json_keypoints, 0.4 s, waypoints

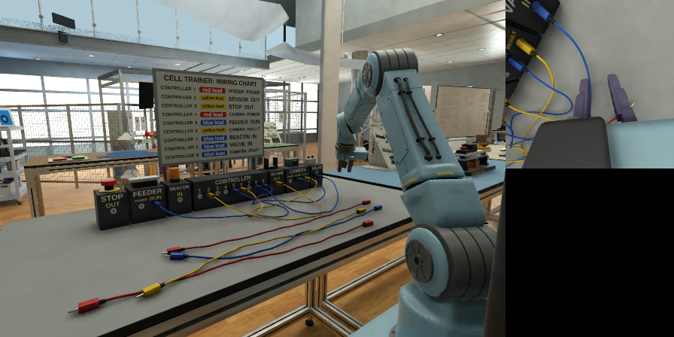R 580 -370 107, 36 -28 -89, -63 -77 -1, 25. Base. Camera -112 507 293, 81 -56 -17, -57 -82 -1
{"arm": {"points": [536.3, -336.8, 214.1, 593.7, -353.0, 107.6, 565.4, -387.5, 107.0]}, "base": [0.0, 0.0, 0.000]}

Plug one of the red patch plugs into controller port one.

{"arm": {"points": [480.2, -309.4, 200.6, 524.9, -347.0, 93.5, 484.9, -366.8, 93.0]}}
